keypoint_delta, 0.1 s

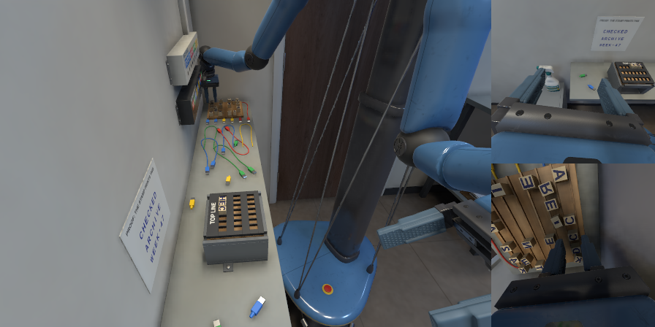R -196 493 1243, 1 100 0, -100 1 -6, 30. L 173 260 146, -91 42 -6, 1 16 99, 94. Base. Camera 552, -2 59 80, 100 3 0

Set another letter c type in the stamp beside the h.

R499512501499501500499500499 L500500500 B500500500
